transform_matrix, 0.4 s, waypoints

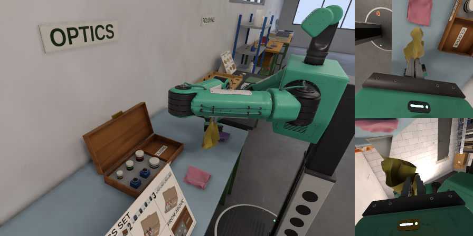R 397 14 167, -47 88 5, -88 -47 0, 14. L 410 50 275, -1 -1 -100, 100 0 -1, 2. Base. Camera 155 1039 829, 38 -79 -48, -88 -46 6
right matrix: -0.020 -0.884 -0.467 0.397 0.044 -0.468 0.883 0.014 -0.999 -0.003 0.049 0.167; gripper: 0.014
left matrix: -0.004 1.000 -0.007 0.410 1.000 0.003 -0.005 0.050 -0.005 -0.007 -1.000 0.275; gripper: 0.002
base: 0.000 0.000 0.000

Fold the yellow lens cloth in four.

right matrix: -0.019 -0.884 -0.468 0.394 0.044 -0.468 0.883 0.019 -0.999 -0.004 0.048 0.167; gripper: 0.000
left matrix: -0.003 1.000 -0.007 0.410 1.000 0.003 -0.005 0.050 -0.005 -0.007 -1.000 0.275; gripper: 0.005
